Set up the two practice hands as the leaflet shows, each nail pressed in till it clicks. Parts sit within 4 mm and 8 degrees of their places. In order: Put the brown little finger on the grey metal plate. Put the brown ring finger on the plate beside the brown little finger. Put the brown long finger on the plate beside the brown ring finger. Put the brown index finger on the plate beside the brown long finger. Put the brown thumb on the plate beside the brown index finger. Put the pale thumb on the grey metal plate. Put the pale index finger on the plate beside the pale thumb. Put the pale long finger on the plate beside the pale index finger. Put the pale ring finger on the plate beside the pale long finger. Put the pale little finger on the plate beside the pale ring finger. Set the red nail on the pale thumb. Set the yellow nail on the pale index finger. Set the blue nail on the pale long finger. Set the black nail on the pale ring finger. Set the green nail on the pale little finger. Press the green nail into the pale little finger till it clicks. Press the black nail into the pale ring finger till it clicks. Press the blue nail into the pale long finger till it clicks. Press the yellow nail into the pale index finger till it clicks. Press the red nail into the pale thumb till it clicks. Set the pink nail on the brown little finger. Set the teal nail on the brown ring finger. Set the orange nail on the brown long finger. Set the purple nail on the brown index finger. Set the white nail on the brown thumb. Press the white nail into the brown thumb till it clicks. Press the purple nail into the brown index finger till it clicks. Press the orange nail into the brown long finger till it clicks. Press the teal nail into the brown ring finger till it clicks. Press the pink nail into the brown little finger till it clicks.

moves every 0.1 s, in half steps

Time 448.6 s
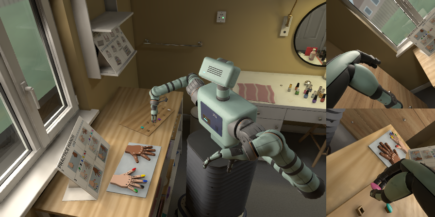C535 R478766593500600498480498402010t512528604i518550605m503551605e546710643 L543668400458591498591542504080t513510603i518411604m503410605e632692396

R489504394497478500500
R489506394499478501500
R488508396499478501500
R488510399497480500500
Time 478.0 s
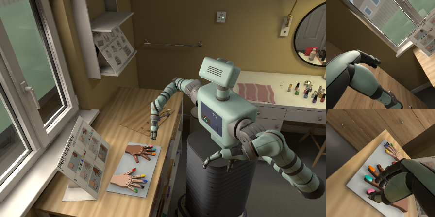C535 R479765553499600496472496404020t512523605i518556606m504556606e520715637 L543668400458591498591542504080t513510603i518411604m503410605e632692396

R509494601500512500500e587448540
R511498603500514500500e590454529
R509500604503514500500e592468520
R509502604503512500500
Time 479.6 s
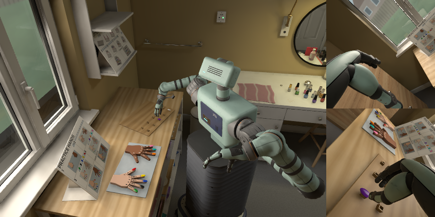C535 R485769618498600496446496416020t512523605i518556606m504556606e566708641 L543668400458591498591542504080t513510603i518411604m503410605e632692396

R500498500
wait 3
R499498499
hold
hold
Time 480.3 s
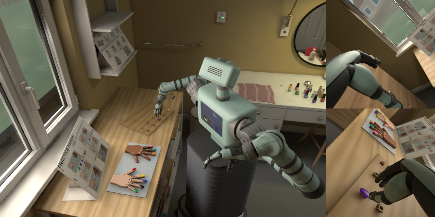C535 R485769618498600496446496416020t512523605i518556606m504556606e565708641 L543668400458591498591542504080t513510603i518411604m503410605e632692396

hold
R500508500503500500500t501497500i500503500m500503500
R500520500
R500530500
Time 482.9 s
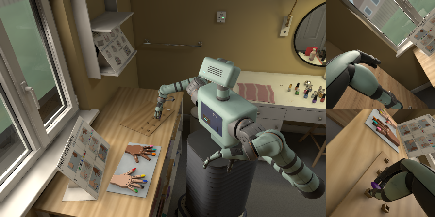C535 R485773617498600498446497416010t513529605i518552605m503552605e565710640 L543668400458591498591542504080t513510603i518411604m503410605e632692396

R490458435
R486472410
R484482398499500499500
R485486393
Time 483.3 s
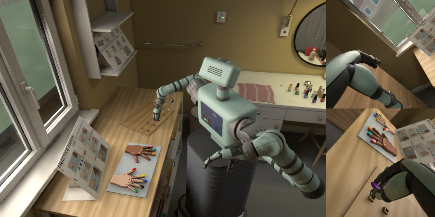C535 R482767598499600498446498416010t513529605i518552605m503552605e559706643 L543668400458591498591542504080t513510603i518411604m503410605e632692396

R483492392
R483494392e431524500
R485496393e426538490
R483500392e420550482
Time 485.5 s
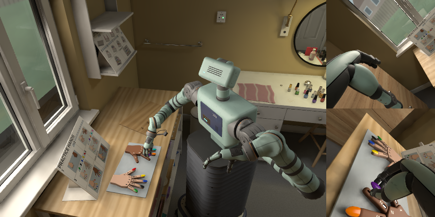C535 R470772519499600497445497416010t513529605i518552605m503552605e507744608 L543669400458591498591542504080t513510603i518411604m503410605e632692396

hold
hold
R501504501500502500500
R500510500
R500512500499502501500
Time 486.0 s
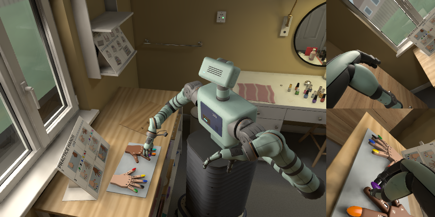C535 R470773519499600497445497417010t513529605i518552605m503552605e508745607 L543669400458591498591542504080t513510603i518411604m503410605e632692396

R500514500499504501500
R501514501
R501512501
R501508501
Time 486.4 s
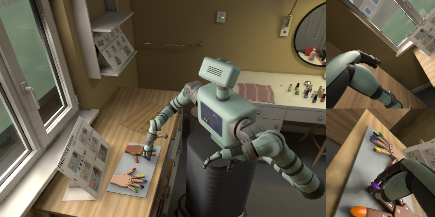C535 R470777519498600497443497418010t513529605i518552605m503552605e510746607 L543668400458591498591542504080t513510603i518411604m503410605e632692396

R500504503
R500502503
hold
hold
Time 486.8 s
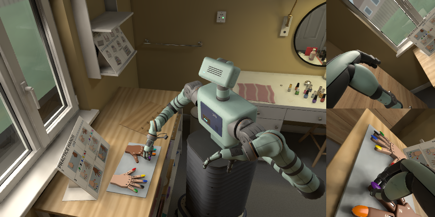C535 R470778519498600497443497418010t513529605i518552605m503552605e510746607 L543668400458591498591542504080t513510603i518411604m503410605e632692396

hold
R500498500
hold
hold
R501500501
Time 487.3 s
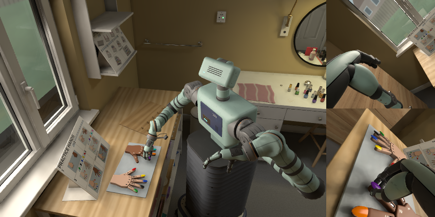C535 R470778519498600497443497418010t513529605i518552605m503552605e510747607 L543669400458591498591542504080t513510603i518411604m503410605e632692396

R501502501
hold
hold
hold
R501500501
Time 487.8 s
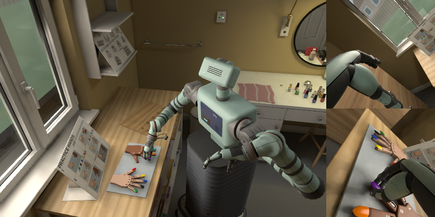C535 R470779519498600497443497418010t513529605i518552605m503552605e511747607 L543669400458591498591542504080t513510603i518411604m503410605e632692396

hold
hold
R500498503
hold
hold
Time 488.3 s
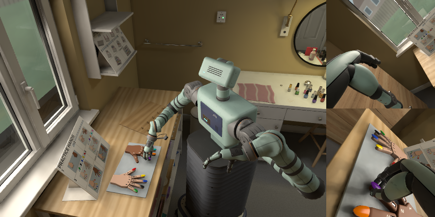C535 R470779519498600497443497418010t513529605i518552605m503552605e511747607 L543668400458591498591542504080t513510603i518411604m503410605e632692396

Rt500503499
Rt500501500i500499500m500499500
Rt500499500i500501500m500501500
Rt500499500i500502500m500502500
Rt500498500i500502500m500502500
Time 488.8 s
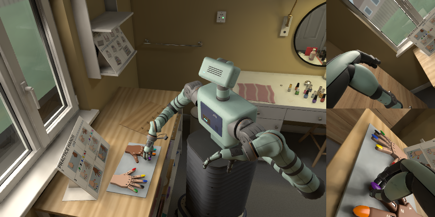C535 R470779519498600497443497418013t513527605i518553605m503553606e511747607 L543669400458591498591542504080t513510603i518411604m503410605e632692396

Rt500498500i500503500m500503500
Rt500495500i500503500m500503500
Rt500496500i500502500
hold
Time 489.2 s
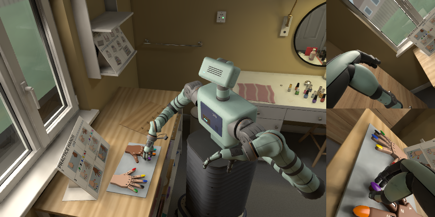C535 R470779519498600497443497418020t513523605i518556605m503556606e511747607 L543668400458591498591542504080t513510603i518411604m503410605e632692396

Rt500499500
hold
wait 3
R501484501
R502468504
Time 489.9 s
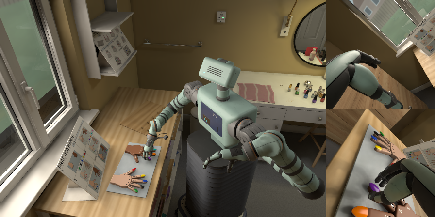C535 R470777519498600497443496418021t513522605i518556605m503556606e510746607 L543668400458591498591542504080t513510603i518411604m503410605e632692396

R504456517
R509450535
R518458564
R524472588e540452581
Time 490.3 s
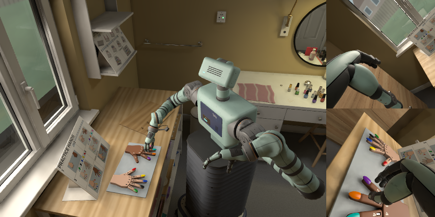C535 R472768529498600497443496418021t513522605i518556605m503556606e510740615 L543669400458591498591542504080t513510603i518411604m503410605e632692396

R529482600501498499500e561444588
R530488604
R528492605
R528494605e591424567
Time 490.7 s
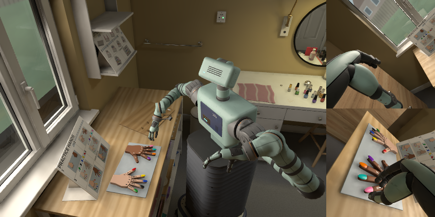C535 R479765552499600497444497417021t513522605i518556605m503556606e526725634 L543668400458591498591542504080t513510603i518411604m503410605e632692396

R528494605500498500500e597424554
R529496606
R528498607
R528500607e590434516
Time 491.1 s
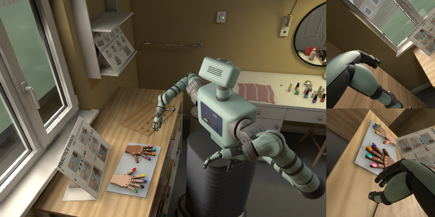C535 R485765575499600496445496417021t513522605i518556605m503556606e547708644 L543668400458591498591542504080t513510603i518411604m503410605e632692396

R528500607e587452502
R528500607e593484489
R528502607e593520473
R526504606e581544462
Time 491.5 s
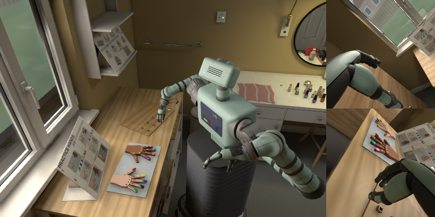C535 R491765598498600496445496417021t513522605i518556605m503556606e568704641 L543668400458591498591542504080t513510603i518411604m503410605e632692396

R528504607e563550459
R528508607501498499500e545546465
R528508607e525534474
R529508606e515520484
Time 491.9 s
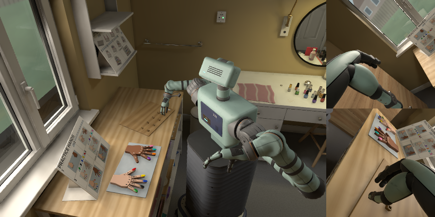C535 R497766621498600496446496416021t513522605i518556605m503556606e578714634 L543668400458591498591542504080t513510603i518411604m503410605e632692396

R529510603e504506496
R526510600
R522508589
R520506574503500500500e489504504
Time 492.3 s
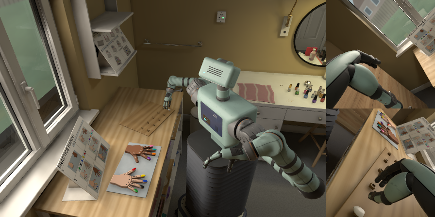C535 R502768642498600496446496416021t513522605i518556605m503556606e578714634 L543668400458591498591542504080t513510603i518411604m503410605e632692396

R516506554e490518496
R511504536e491514498
R507502519501500499500
R502500507
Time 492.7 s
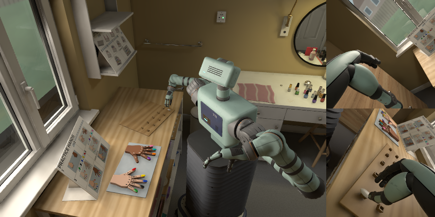C535 R504769649499600497446496416021t513522605i518556605m503556606e576716634 L543668400458591498591542504080t513510603i518411604m503410605e632692396

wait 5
R499498499
hold
hold
hold
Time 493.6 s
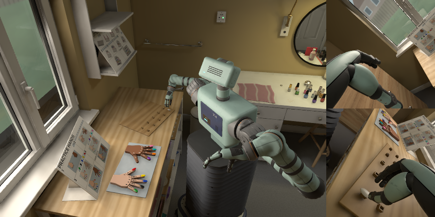C535 R504769649499600497446497416021t513522605i518556605m503556606e575716634 L543668400458591498591542504080t513510603i518411604m503410605e632692396

R500508500t500497500i500503500m500503500
R499522499
R499530499
R500534500
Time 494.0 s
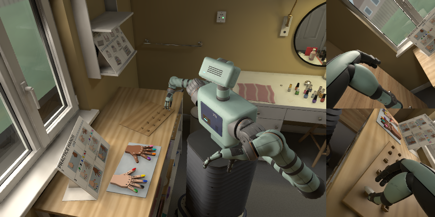C535 R504775648499600497446496416027t513520605i518559606m503559606e574719633 L543668400458591498591542504080t513510603i518411604m503410605e632692396

R500530500
R500522500
R500510500
hold
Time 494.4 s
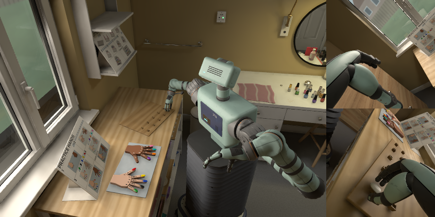C535 R504779649499600497446497416027t512519605i518559606m503559606e573722632 L543668400458591498591542504080t513510603i518411604m503410605e632692396

hold
Rt500505500i500497500m500497500
Rt500507500i500494500m500494500
Rt500507500
Rt500506500i500494500m500494500
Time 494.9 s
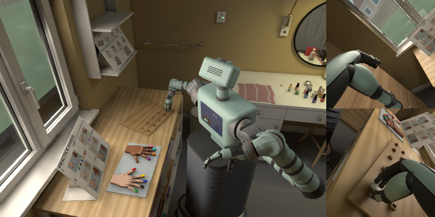C535 R504779649499600497446497416015t513526605i518554606m503554606e573722632 L543668400458591498591542504080t513510603i518411604m503410605e632692396

Rt500506500i500494500m500494500
Rt500506500i500494500m500494500
Rt500503499i500498499m500499499
Rt500507497i499497498m500499498
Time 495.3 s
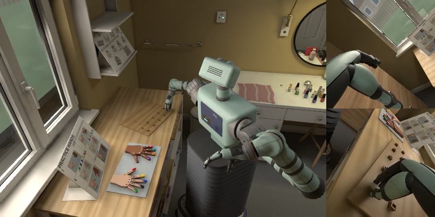C535 R504779648499600497446497416011t513527606i518550606m503551606e573722632 L543668400458591498591542504080t513510603i518411604m503410605e632692396

hold
hold
Rt501505499
hold
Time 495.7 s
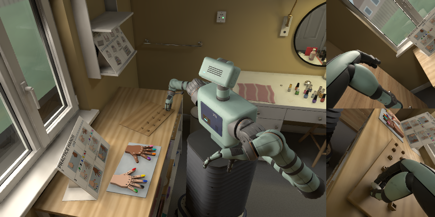C535 R504779649499600497446497416010t513528605i517551605m503551605e573722632 L543668400458591498591542504080t513510603i518411604m503410605e632692396

hold
R500484500
R498468496
R492456485500502500500
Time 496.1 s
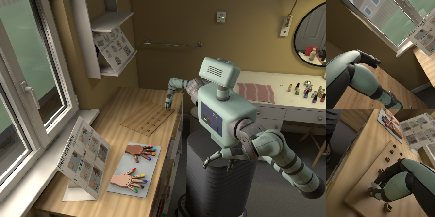C535 R504775648499600497446497416010t513528605i517551605m503551605e574720633 L543668400458591498591542504080t513510603i518411604m503410605e632692396

R482452468500506500500
R468462442499510501500
R458476420499512501500
R452484409500512500500e498520490
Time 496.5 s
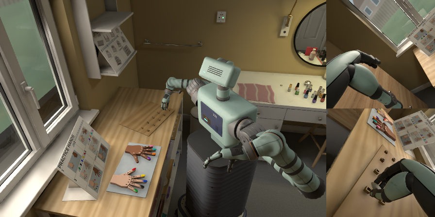C535 R496768634499600498439498420010t513528605i517551605m503551605e577718633 L543668400458591498591542504080t513510603i518411604m503410605e632692396

R449490407499512501500
R449492407499512501500
R449492407499512501500t500506498m500498500
R452492407499512501500
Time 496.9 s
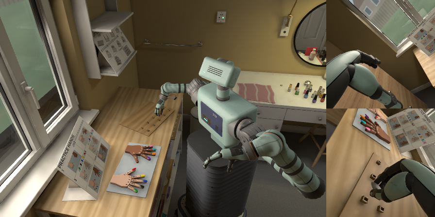C535 R485767613498600498432497427010t513528605i517551605m503551605e573723632 L543668400458591498591542504080t513510603i518411604m503410605e632692396

R452494404499512501500e459530498
R452494404499512501500e450536496
R453494405499512501500e443536495
R456496405499512501500e436540488
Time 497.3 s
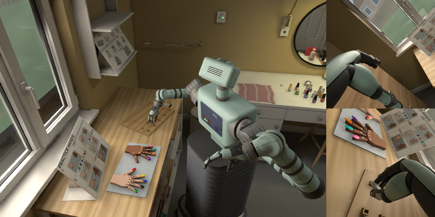C535 R475766591498600498425497433010t513528605i517551605m503551606e562730632 L543668400458591498591542504080t513510603i518411604m503410605e632692396

R457496403499514501500e430542483
R459498402500514500500e422544476
R460498403500512500500e419548465
R461498402499512501500e419550455
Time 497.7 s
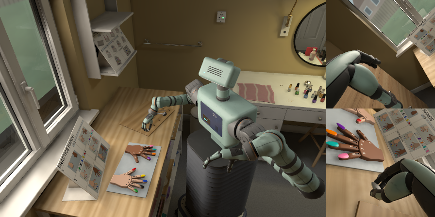C535 R465766569497600499419497441010t513528605i517551605m503551606e544740626 L543668400458591498591542504080t513510603i518411604m503410605e632692396

R463500400499512501500e421548444
R467502401499512501500e424546432
R470504401499512499500e430544422
R471504400499512499500e437542415
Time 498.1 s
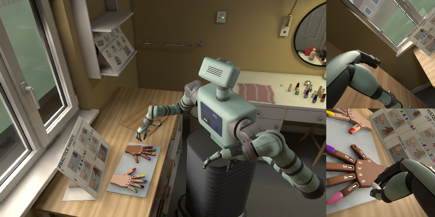C535 R457767546498600499414497450010t513528605i517551605m503551606e527750611 L543668400458591498591542504080t513510603i518411604m503410605e632692396

R474504400499512501500
R478508401499512501500t499505499
R481510403499512501500
R486510416499510501500
